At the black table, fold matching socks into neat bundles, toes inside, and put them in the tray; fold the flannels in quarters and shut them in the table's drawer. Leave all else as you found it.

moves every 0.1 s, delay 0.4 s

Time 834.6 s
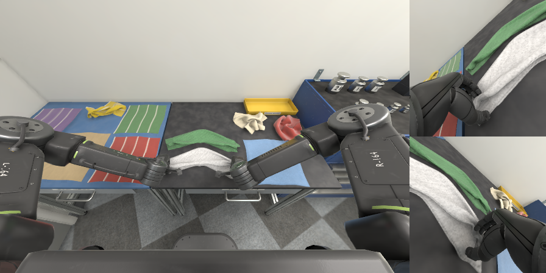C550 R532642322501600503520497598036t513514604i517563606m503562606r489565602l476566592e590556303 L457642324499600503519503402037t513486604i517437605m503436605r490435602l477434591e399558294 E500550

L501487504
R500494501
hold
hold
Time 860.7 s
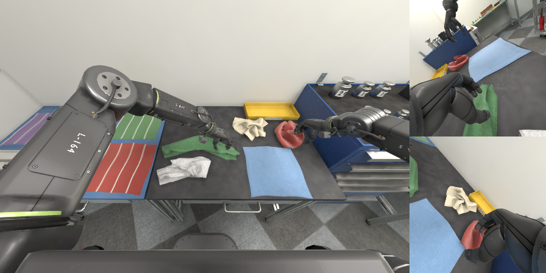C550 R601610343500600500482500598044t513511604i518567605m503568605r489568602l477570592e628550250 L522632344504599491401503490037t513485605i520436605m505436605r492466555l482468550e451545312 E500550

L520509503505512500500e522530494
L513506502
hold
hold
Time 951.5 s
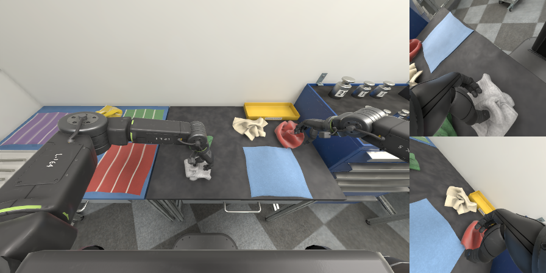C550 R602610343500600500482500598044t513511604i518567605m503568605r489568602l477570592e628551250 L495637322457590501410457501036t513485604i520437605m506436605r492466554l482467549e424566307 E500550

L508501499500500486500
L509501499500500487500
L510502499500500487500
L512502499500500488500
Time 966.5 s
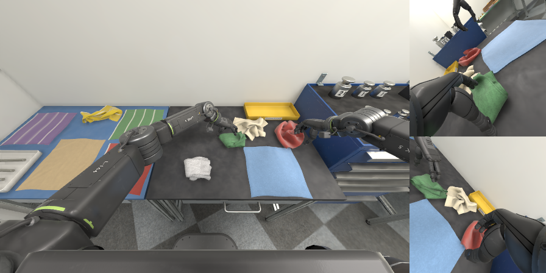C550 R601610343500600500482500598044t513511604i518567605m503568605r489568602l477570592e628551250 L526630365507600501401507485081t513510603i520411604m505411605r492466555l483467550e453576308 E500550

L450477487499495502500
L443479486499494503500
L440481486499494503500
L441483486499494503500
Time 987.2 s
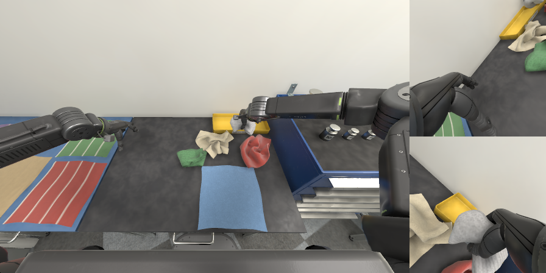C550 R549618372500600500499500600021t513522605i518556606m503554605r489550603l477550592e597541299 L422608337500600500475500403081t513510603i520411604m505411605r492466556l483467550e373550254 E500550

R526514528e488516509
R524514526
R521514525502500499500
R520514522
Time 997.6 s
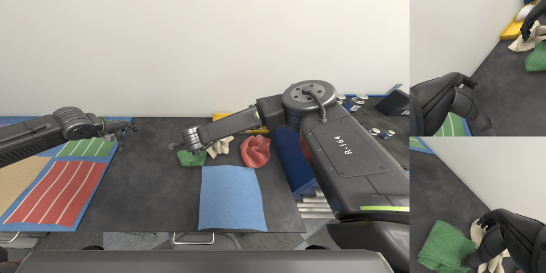C550 R485628339500600502493498600071t512498605i517581605m503581605r489582602l476582589e555551313 L422608337500600500475500403081t513510603i520411604m505411605r492466556l483467550e374550254 E500550

hold
hold
hold
hold
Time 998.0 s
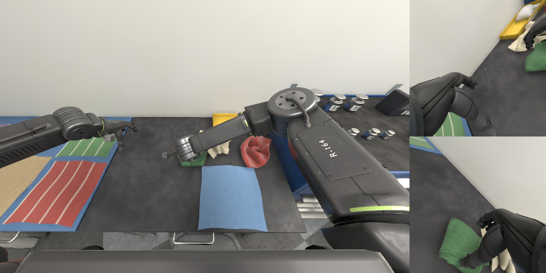C550 R482631336500600502493498600071t512498605i517581605m503581605r489582602l476582589e552553313 L423608337500600500475500403081t513510603i520411604m505411605r492466556l483467550e374550254 E500550

hold
R502499499
hold
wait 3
R501505500
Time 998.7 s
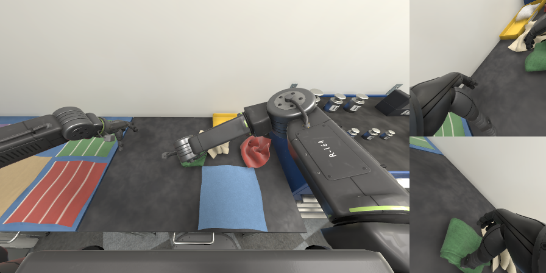C550 R482631336500600502493498600071t512498605i517581605m503581605r489582602l476582589e552554313 L422608337500600500475500403081t513510603i520411604m505411605r492466556l483467550e374550254 E500550

R502511501
R503518502
R503522502
R503524502
R503525502500501500500
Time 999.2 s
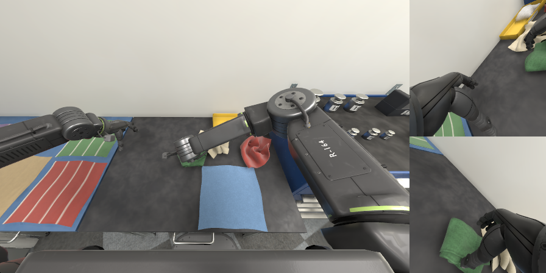C550 R482632336500600502493498600071t512498605i517581605m503581605r489582602l476582589e552554313 L422608337500600500475500403081t513510603i520411604m505411605r492466556l483467550e374550254 E500550

R503523502
R503519501
R502512500
hold
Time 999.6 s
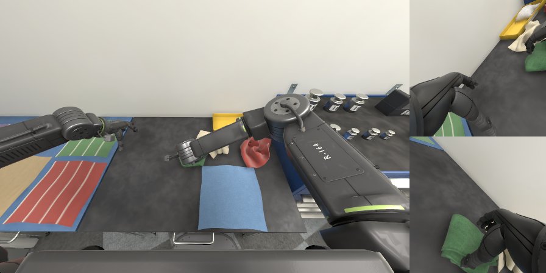C550 R482640337500600502493498600071t512498605i517581605m503581605r489582602l476582589e551559312 L422608337500600500475500403081t513510603i520411604m505411605r492466556l483467550e374550254 E500550

R501502499
hold
hold
Rm500499500
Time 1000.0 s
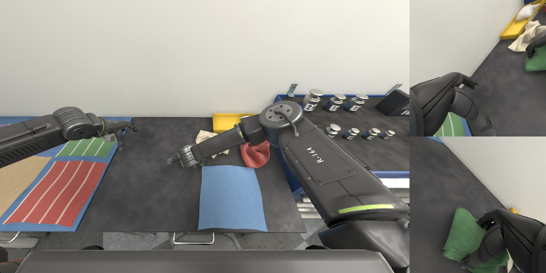C550 R483645338500600502494498600071t513497604i517581605m503581605r489582602l476582589e550563312 L422608338500600500475500403081t513510603i520411604m505411605r492466556l483467550e374550254 E500550

Rt500501500i500499501
hold
Rt500505500i500493500m500495500r500494500l501496502
Rt500511500i500489500m500489500r500488500l501491503
Rt500513500m500488500r500487500l500490502
Rt500513500i500489500m500488500r500487500l500490501
Rt500512500i500489500m500488500r500488500l500488500
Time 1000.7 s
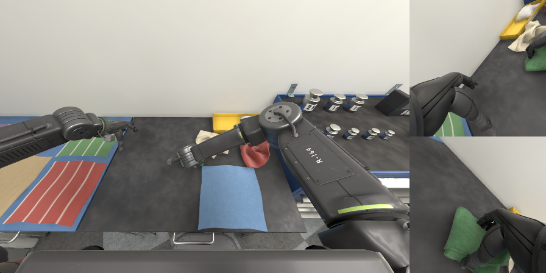C550 R483645338500600502494498600070t513498604i517580606m503580605r489580602l476581589e550563312 L422608338500600500475500403081t513510603i520411604m505411605r492466556l483467550e374550255 E500550

Rt500511500i500489500m500488500r500488500l500488500
Rt500510500i500488500m500489500r500493500l500489500
Rt500510500i500494500m500496500r500495500l500495500
Rt500503500i500493499m500496500r500497500l500497500
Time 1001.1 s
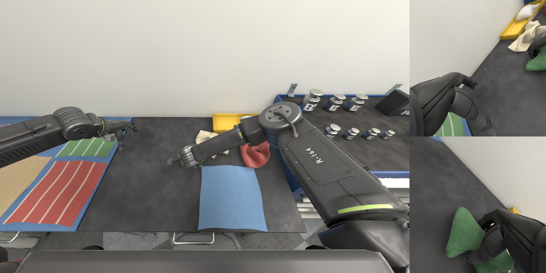C550 R483645338500600502494498600039t512513604i517565606m503564605r489562602l477565592e550563312 L422608338500600500475500403081t513510603i520411604m505411605r492466556l483467550e374550255 E500550

Rt500504500
Rt501502499i500497499m500500501r500496500l500497500
Rt501509498i500495499m500499500r500495500l500496500
Rt502514496i500492498m500498499l500496500
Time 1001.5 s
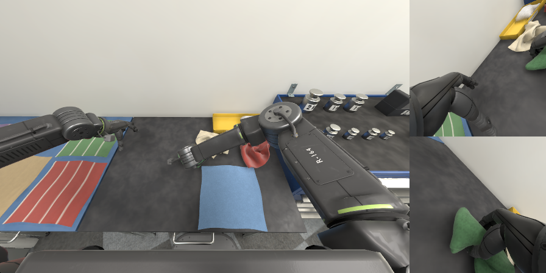C550 R483645338500600502494498600024t512520605i517557605m503556605r489556602l477557592e550563312 L422608338500600500475500403081t513510603i520411604m505411605r492466556l483467550e374550254 E500550

Rt502515496i500491498m500497499
hold
Rt501511497r500498500l500499500
Ri500493498m500498499
Rr500497500l500499500
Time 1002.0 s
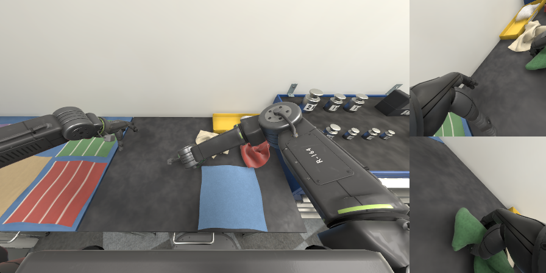C550 R483645338500600502494498600016t513526603i517554605m503554604r489552602l477553592e550563312 L422608338500600500475500403081t513510603i520411604m505411605r492466556l483467550e374550254 E500550

Rm500497500l500499500
hold
Rl500499500
hold
Rt501509498l500499500
Ri500494499m500499500
Rt501508498
Rt501507498i500495499r500497499l500499500
Rt501505499
Rt501503499i500497499
Rt500502500i500497500
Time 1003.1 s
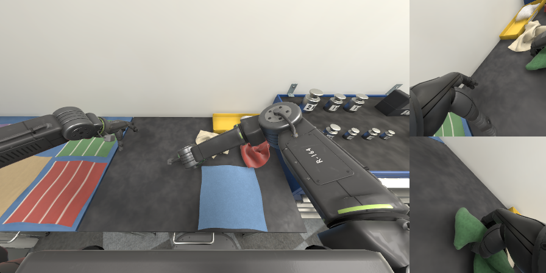C550 R483645338500600502494498600016t513524604i518553605m503553605r489550603l477550592e550563312 L422608338500600500475500403081t513510603i520411604m505411605r492466556l483467550e374550254 E500550

Rt500502500i500498500m500500501
hold
Rl500499500
Rr501498500
Rt500503500
hold
Rr500498499l500499500
hold
Rr500498499
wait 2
R501496499
R500491499
R500485499
R500480500r500498500l500499500
R501477500m500499499
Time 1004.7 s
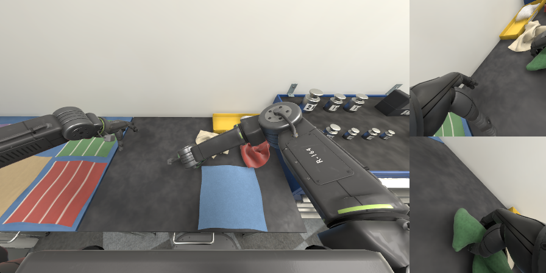C550 R483645338500600502494498600018t512522605i518553605m503553605r489549602l477549592e550563312 L422608338500600500475500403081t513510603i520411604m505411605r492466556l483467550e374550255 E500550

R501474501
R501474502500501501500
R502473504
R504475506500501500500
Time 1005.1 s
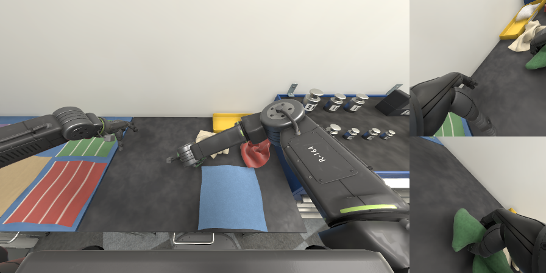C550 R483639338500600502494498600018t513522605i518553606m503553606r489548603l477548592e551559312 L423608337500600500475500403081t513510603i520411604m505411605r492466556l483467550e374550254 E500550

R505475509
R507477510500501500500
R507478511
R507481510
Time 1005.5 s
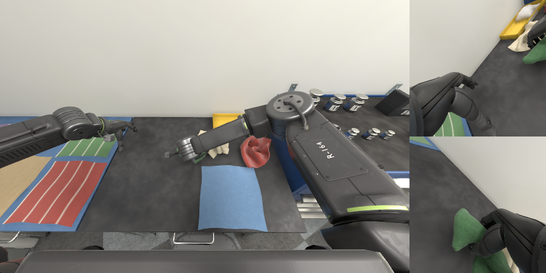C550 R483631340500600502495498600018t513522605i518553606m503553605r489548603l477548592e553554313 L422608337500600500475500403081t513510603i520411604m505411605r492466556l483467550e374550254 E500550

R506484509
R505489506
R503494503
hold
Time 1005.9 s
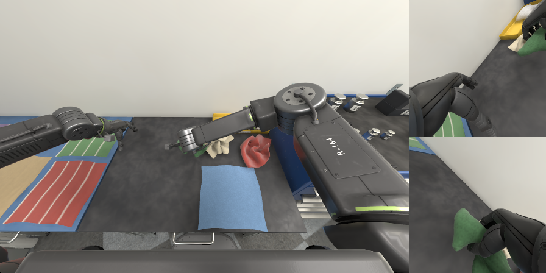C550 R485624343500600502495498600018t513522605i518553606m503553605r489548603l477548592e556549313 L422608337500600500475500403081t513510603i520411604m505411605r492466556l483467550e374550254 E500550

hold
hold
R507496506
R512494512500501500500
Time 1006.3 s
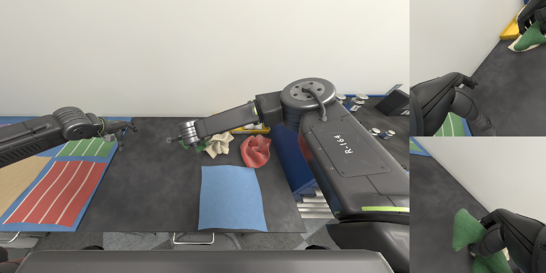C550 R486622345500600502495498600018t513522605i518553606m503553605r489548603l477548592e557547313 L422608337500600500475500403081t513510603i520411604m505411605r492466556l483467550e374550254 E500550

R519491519
R522491522
R525491526
R527491528
R529492531501501500500
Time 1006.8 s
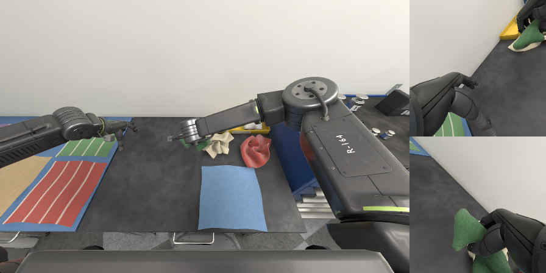C550 R488620348500600502496498600018t513522605i518553606m503553605r489548603l477548592e559547313 L422608337500600500475500403081t513510603i520411604m505411605r492466556l483467550e374550254 E500550

R531494532
R532496533
R534497534
R534498534
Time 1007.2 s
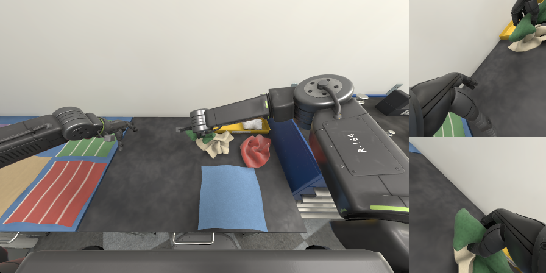C550 R495618356500600501496499600018t513522605i518553606m503553605r489548603l477548592e565545312 L422608337500600500475500403081t513510603i520411604m505411605r492466556l483467550e374550254 E500550

R535499534501501500500
R535503533
R535506533
R534510532501501500500
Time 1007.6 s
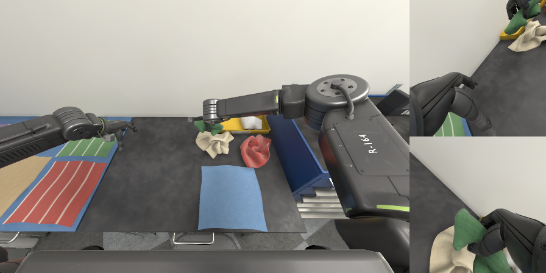C550 R505617367500600502497498600018t513522605i518553606m503553605r489548603l477548592e571545311 L422608337500600500475500403081t513510603i520411604m505411605r492466556l483467550e374550254 E500550

R532513531
R531515528
R529517526502501500500
R527518524
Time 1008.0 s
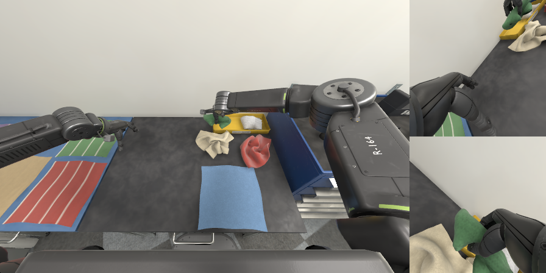C550 R518618380500600502498498600018t513522605i518553606m503553605r489548603l477548592e573548310 L422608337500600500475500403081t513510603i520411604m505411605r492466556l483467550e374550254 E500550

R525518522
R522517519
R519516516
R513510510501501500500
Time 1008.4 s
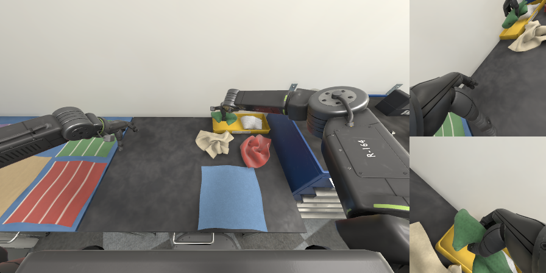C550 R527624389500600503499497600018t513522605i518553606m503553605r489548603l477548592e573553310 L422608337500600500475500403081t513510603i520411604m505411605r492466556l483467550e373550254 E500550

R508505505
hold
hold
hold
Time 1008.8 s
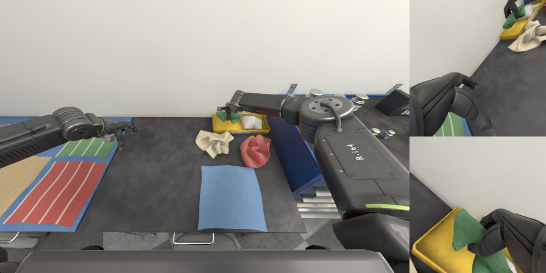C550 R533629395500600503499497600018t513522605i518553606m503553605r489548603l477548592e571558310 L422608337500600500475500403081t513510603i520411604m505411605r492466556l483467550e373550254 E500550

hold
hold
R499503498
R498508498
R497513498
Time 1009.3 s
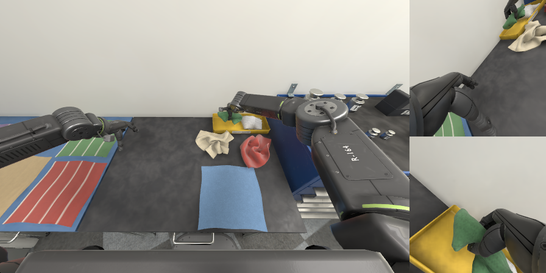C550 R534630396500600504500496600018t513522605i518553606m503553605r489548603l477548592e571559310 L422608337500600500475500403081t513510603i520411604m505411605r492466556l483467550e373550254 E500550

R497516499
R498517499
R499519499
R499519498
R500518498
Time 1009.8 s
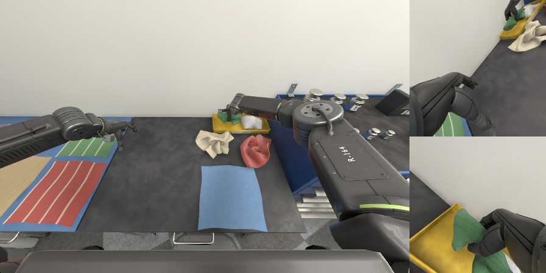C550 R533634396500600504500496600018t513522605i518553606m503553605r489548603l477548592e569561310 L422608337500600500475500403081t513510603i520411604m505411605r492466556l483467550e374550254 E500550

R501516498
R501514498
hold
R501504499
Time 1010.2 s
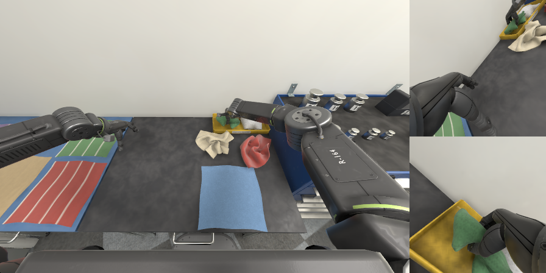C550 R532640396500600504500496600018t513522605i518553606m503553605r489548603l477548592e566565310 L422608337500600500475500403081t513510603i520411604m505411605r492466556l483467550e374550254 E500550

hold
hold
hold
R501500498t500503499
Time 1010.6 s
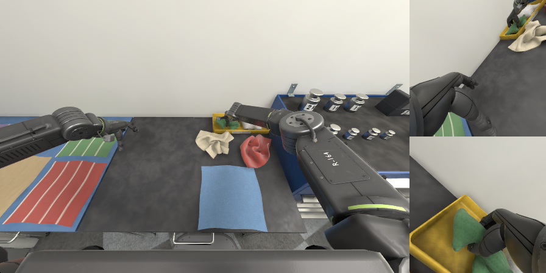C550 R532643396500600504500496600018t513522605i518553606m503553605r489548603l477548592e564568310 L422608337500600500475500403081t513510603i520411604m505411605r492466556l483467550e374550254 E500550

R501501498501500500500t500496500i500505501m500507501r500507501l499508501
Rt500483501i500519502m500521502r500523502l498520501
Rt500475500i500528500m500526501r501528500l500533497
Rt500477499i500526498m500522500r501528498l501523497
Ri499520496m500520497l501513496
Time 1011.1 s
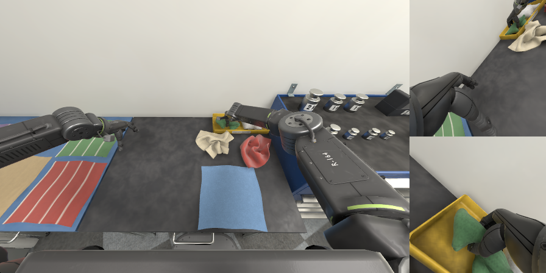C550 R532644396500600504500496600023t512520605i518556606m503556605r489552604l476552593e564568310 L422608337500600500475500403081t513510603i520411604m505411605r492466556l483467550e374550254 E500550

Rt500495499m500514497l501506497
Ri500501500m500511498
Ri500496501m500504499
Rm500496501
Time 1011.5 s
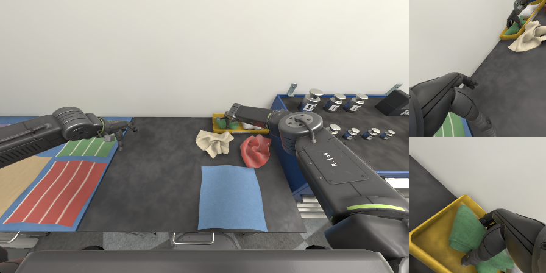C550 R532644396500600505500495600077t512495605i518586605m503584605r490582603l476579590e564568310 L422608337500600500475500403081t513510603i520411604m505411605r492466556l483467550e374550254 E500550

Rt500503501i500496501r500496500l499500500
Rt500509502i500494502m500494502
Rt501513501i500492501m500495501
Ri500494501l500501500
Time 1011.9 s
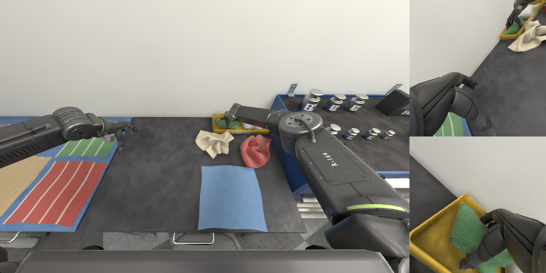C550 R532644396500600505500495600078t512495605i517584605m503588604r490584602l477581589e564568310 L422608337500600500475500403081t513510603i520411604m505411605r492466556l483467550e374550254 E500550

Rt500508500i500496500
Rt500502500i500498500m500498500r500498500l501500500
Rt500499500r500497500l500498501
Rt500496499i500500499m500499500
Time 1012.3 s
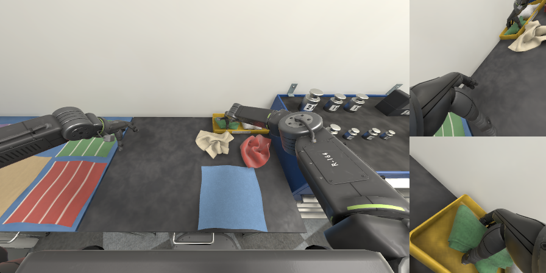C550 R532644396500600505500495600061t513507606i517578606m503583605r490580602l477579590e564568310 L422608337500600500475500403081t513510603i520411604m505411605r492466556l483467550e374550254 E500550

Rt500495499r500498500
Ri500501500r500498500
Rm500499500r500497500l500498501
hold
Rt500499500
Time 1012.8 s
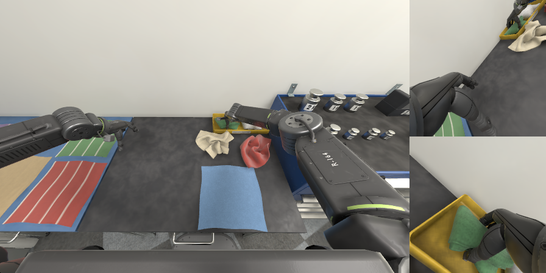C550 R532644396500600505500495600062t513505605i517577605m503581605r490577602l477578591e564568310 L422608337500600500475500403081t513510603i520411604m505411605r492466556l483467550e374550254 E500550

hold
Rt500498500
hold
hold
hold
R501499498
R501499497
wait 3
R501491498
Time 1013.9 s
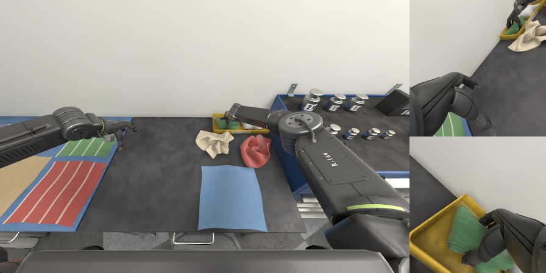C550 R532644396500600505500495600065t513502605i517578606m503581605r490574602l477576592e564568310 L422608337500600500475500403081t513510603i520411604m505411605r492466556l483467550e374550254 E500550

R501482498
R501473497
R501468497
R502466495499500500500
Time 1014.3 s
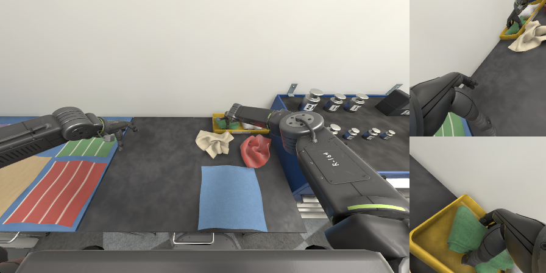C550 R532644396500600505500495600065t513502605i517578606m503581605r490574602l477576592e565568310 L422608337500600500475500403081t513510603i520411604m505411605r492466556l483467550e374550254 E500550

R503465494
R506466490t500494499i500505499m500502500r499509500l500506497
R509468486i500506499m500503500l500508497
R514471482r500508500l500506498
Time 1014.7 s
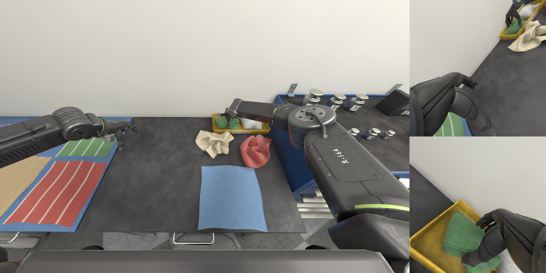C550 R533633395500600505500495600065t513502605i517578606m503580605r490574602l477576592e569561310 L422608337500600500475500403081t513510603i520411604m505411605r492466556l483467550e373550254 E500550

R517475479l499505498e528476491 Le501500503
R518479478
R517484479
R512490485
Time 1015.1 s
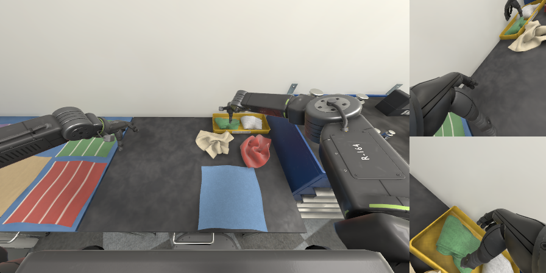C550 R536623391500600504500496600074t513496604i517583605m503583605r489583602l477582589e577554309 L422608337500600500475500403081t513510603i520411604m505411605r492466556l483467550e374550254 E500550

hold
R503498496
hold
hold
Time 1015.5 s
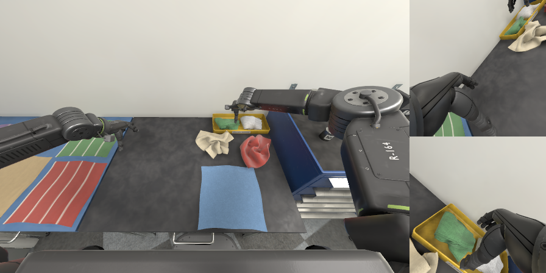C550 R540618386500600504500496600075t513496604i517584605m503583605r490584602l476583588e585548306 L422608337500600500475500403081t513510603i520411604m505411605r492466556l483467550e373550254 E500550

hold
Rt500499500
Rt500498500i501502500m500501500r500494500l500499500
Rt500496500m501503500r500473495l502483504
Rt500495500i502504500m501505500r501455476l505459496
Rt500496499i502504499m502505500r502458457l506451474
Rr502477462l503468460
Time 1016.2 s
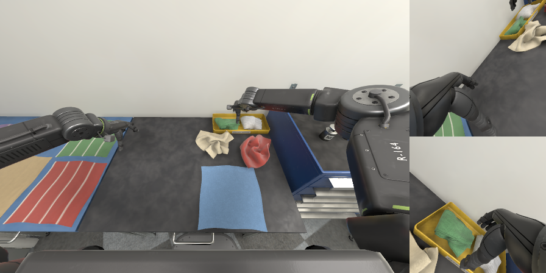C550 R540618385500600504500496600076t512495604i518584605m503583605r490583603l476583588e586547305 L422608337500600500475500403081t513510603i520411604m505411605r492466556l483467550e373550254 E500550

Rm501502500l502489469
Rl500502485
Rr500500496l501500496
Rr500501497l500500498
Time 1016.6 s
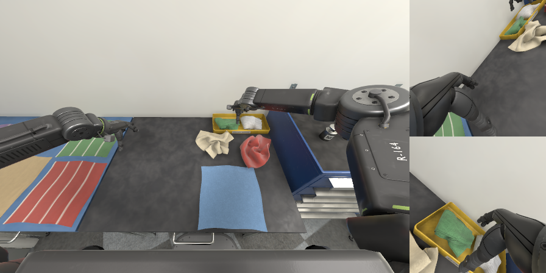C550 R540618385500600504500496600081t512490603i520589604m505589605r492534564l482532567e586547305 L422608337500600500475500403081t513510603i520411604m505411605r492466556l483467550e373550254 E500550

Rr500500498l500500498
Rr500500499
R505499496500502500500t500510501i500491501m500495499
R514497488500505500500t500515501i500485501m500489499
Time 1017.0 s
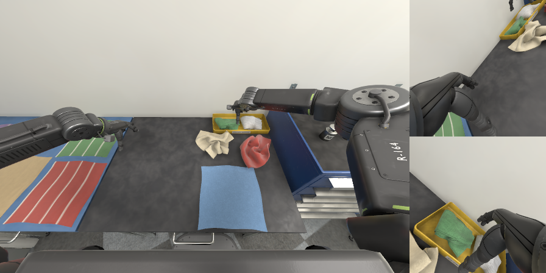C550 R540618385500600504500496600081t512489603i520589604m505590606r492533557l482533552e586547305 L422608337500600500475500403081t513510603i520411604m505411605r492466556l483467550e373550254 E500550

R524496480499510500500t500515501i500485501m500488500
R532494472499513501500t500513500i500487500m500487500
R536494468498516501500t500506500i500493500m500487500
R538495466498518501500t500507500i500495500m500489500
R538495467497520500500t500505500i500496500m500495500
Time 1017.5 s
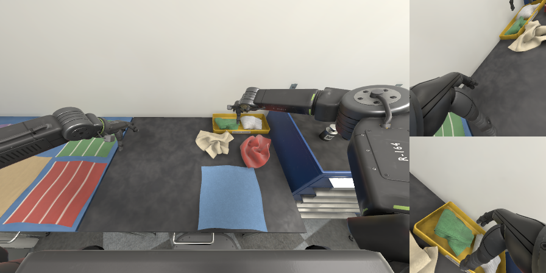C550 R544618382500600504504496600063t513503604i520576605m505580605r492533556l482533550e589546304 L422608337500600500475500403081t513510603i520411604m505411605r492466556l483467550e374550254 E500550

R536497467498521500500t500502500i500499500m500501500
R534498469498522500500t500506500i500496500m500498500r500501499l500500499
R532499470499523500500t501500500i500499500m500499500r500501500l501500500
R530500471499524500500t500506500i500497500m500496500r500500499l500500499
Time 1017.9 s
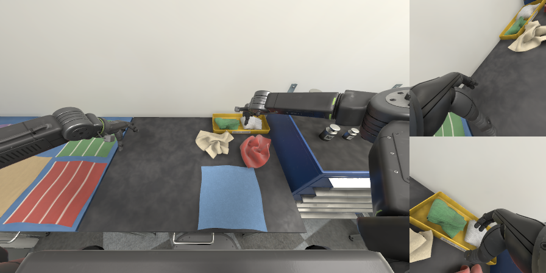C550 R555616373500600502523498597043t512511604i520568605m505567605r492533556l482533550e599544297 L422608337500600500475500403081t513510603i520411604m505411605r492466556l483467550e373551254 E500550

R528501472499524500500t500499500i500501500m500499500r500500501l501500500
R526501475499523499500i500501500
R523501478499522499500i500501500
R519501481499521499500e501495498
